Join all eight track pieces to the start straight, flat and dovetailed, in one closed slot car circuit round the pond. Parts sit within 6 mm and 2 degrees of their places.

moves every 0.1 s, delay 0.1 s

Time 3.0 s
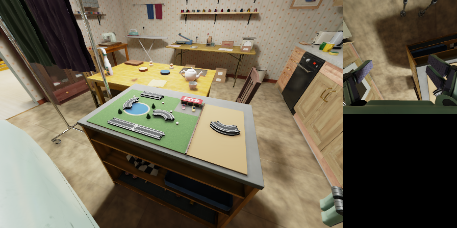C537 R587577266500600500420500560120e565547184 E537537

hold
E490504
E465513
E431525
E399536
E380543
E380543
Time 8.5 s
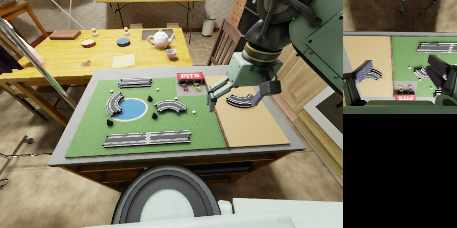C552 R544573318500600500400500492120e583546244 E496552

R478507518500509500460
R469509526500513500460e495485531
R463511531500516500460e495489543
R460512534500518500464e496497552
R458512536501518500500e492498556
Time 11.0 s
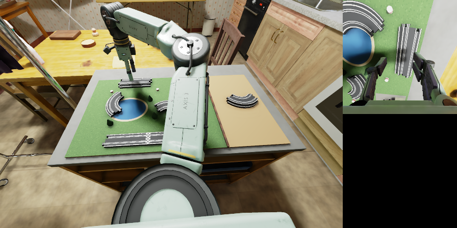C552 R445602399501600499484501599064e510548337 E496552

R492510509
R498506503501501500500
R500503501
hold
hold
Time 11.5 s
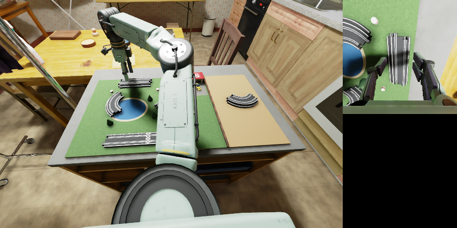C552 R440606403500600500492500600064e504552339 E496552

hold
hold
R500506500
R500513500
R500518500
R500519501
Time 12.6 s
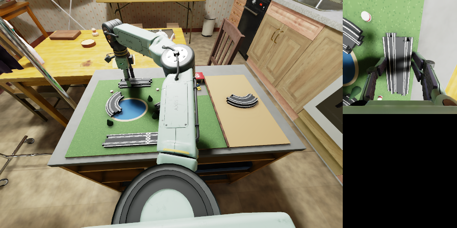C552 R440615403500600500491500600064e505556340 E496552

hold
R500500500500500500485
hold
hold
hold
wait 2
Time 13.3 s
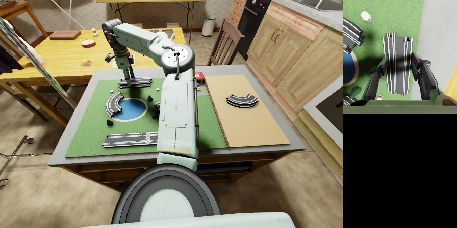C552 R440615403500600500491500600054e505556340 E496552

R500500500500500500493
R500500500500500500504
hold
hold
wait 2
R500494500
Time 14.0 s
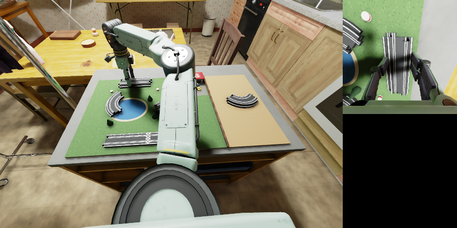C552 R440615403500600500491500600053e505556340 E496552

R499487498500499500500
R494478489500492500500
R488475478500483500500
R481481466500473500500
R477489458499467500500
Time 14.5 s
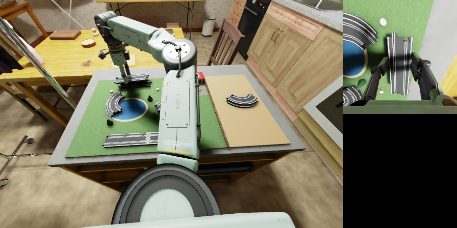C552 R437606397500600501476499597053e506552339 E496552

R475497454499464500500
R475499454499464500500
R474500452499464500500
R475500453499464500500
R475500454499464500500
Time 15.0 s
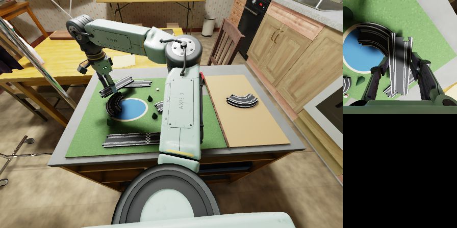C552 R424605374500600500423500563053e508549338 E496552

R475501454500464500500
R475503454500465500500
R476507456499466500500
R481514465499473500500
R486520476499481500500
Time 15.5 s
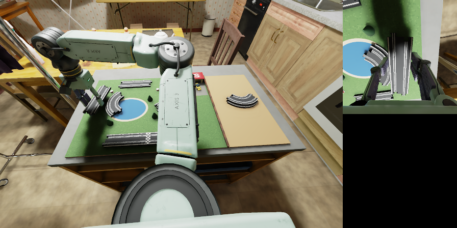C552 R412607350500600500400500506053e502551339 E496552

R493519487500490500500
R498514495
hold
R500502501
hold
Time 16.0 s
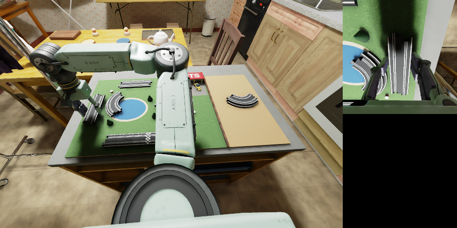C552 R410614345500600500400500493053e500555340 E496552

hold
R500501500
R500504500
R500506500
R500507500
R500506500
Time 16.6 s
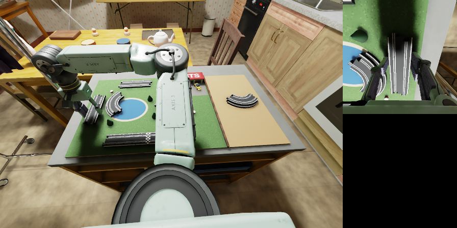C552 R409615346500600500400500493053e500555340 E496552

R500505500
R500503500
hold
R500501500500499500500
hold
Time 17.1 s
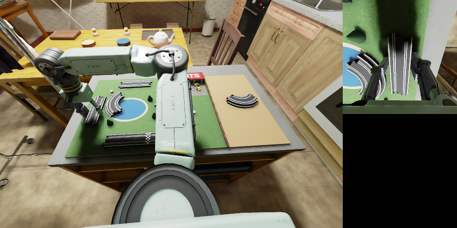C552 R409617346500600500400500493053e500556341 E496552

R500501500500500500500
R500501500500500500510
hold
hold
hold
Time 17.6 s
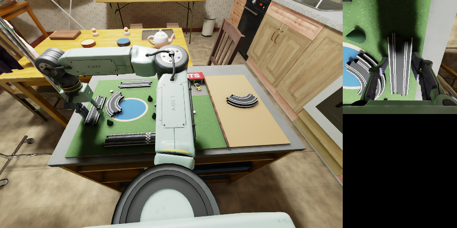C552 R409618346500600500400500493062e500557341 E496552

hold
hold
R500493500
R501486502500501500500
R505476508500506500500
R512472516500513500500
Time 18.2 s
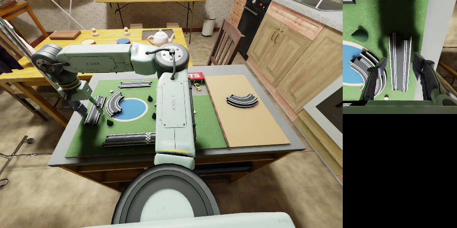C552 R410614346500600500400500494063e500555340 E496552

R520476528500523500500
R527486538500531500500
R530495542500534500500
R530499543500535500500
R531500544500536500500e515494496
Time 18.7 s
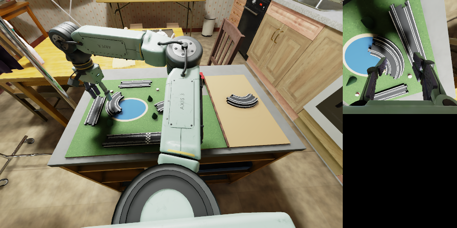C552 R422605363500600500409500541063e508550338 E496552

R531500544500535500500
R531500543500535500500
R531501544500536500500
R531501544501536499500
R529502541501533499500
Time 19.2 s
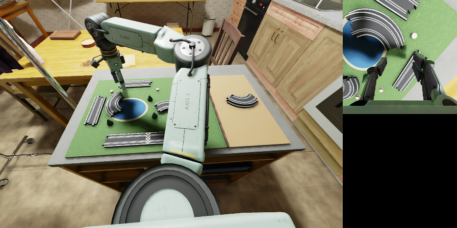C552 R438605386499600499452500588063e513549337 E496552

R525505536501529500500
R520509529500523500500
R512511518500515500500
R505511508
R501507502501501500500
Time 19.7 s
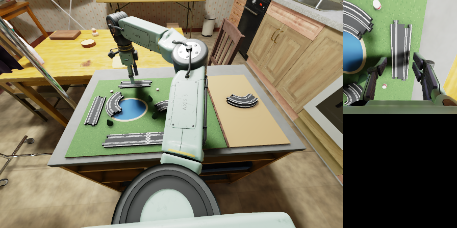C552 R448609401500600499491501600063e513552338 E496552

hold
hold
hold
R500504500
R500510500
R500514500
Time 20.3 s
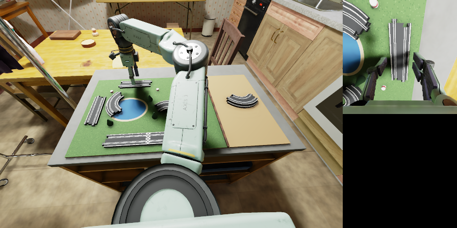C552 R448611401500600500491500600063e513553338 E496552

R500515499
R501512499
R501508500
R500504500
hold
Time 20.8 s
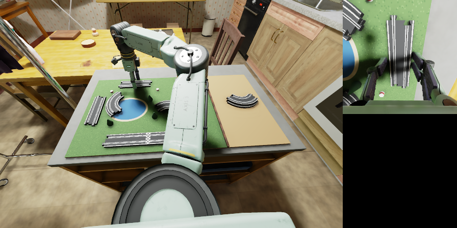C552 R448617401500600500491500600063e514555339 E496552

hold
hold
R500499500500500499486
hold
R500500500
hold
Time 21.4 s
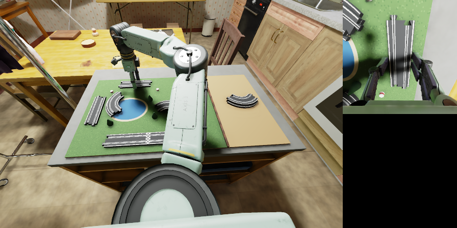C552 R448617401500600500491500600055e514555339 E496552

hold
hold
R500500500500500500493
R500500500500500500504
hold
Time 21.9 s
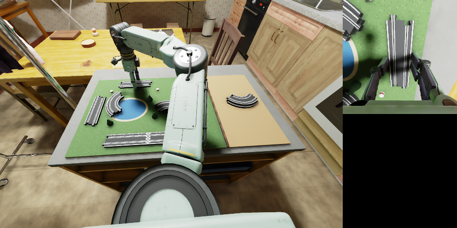C552 R448617401500600500491500600053e514555339 E496552

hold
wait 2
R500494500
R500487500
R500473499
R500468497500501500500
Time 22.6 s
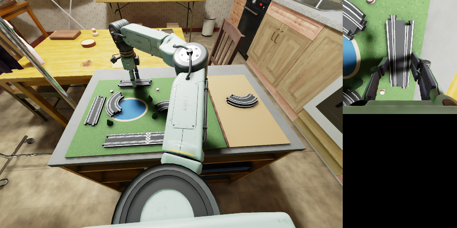C552 R448614401500600500491500600053e514554339 E496552

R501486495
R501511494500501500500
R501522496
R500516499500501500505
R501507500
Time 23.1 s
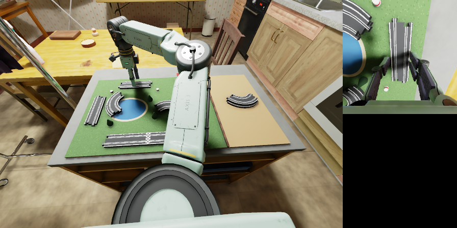C552 R448612399500600500493500600047e515552338 E496552

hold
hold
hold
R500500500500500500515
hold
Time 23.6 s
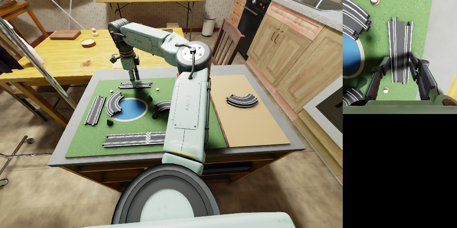C552 R449613399501600500493500600050e516553338 E496552

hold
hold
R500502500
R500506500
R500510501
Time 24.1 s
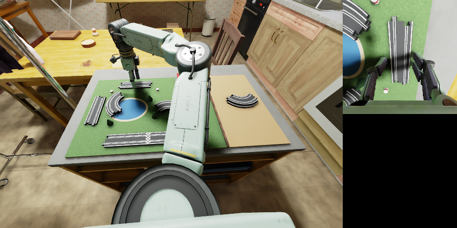C552 R449614399501600500493500600064e516553338 E496552

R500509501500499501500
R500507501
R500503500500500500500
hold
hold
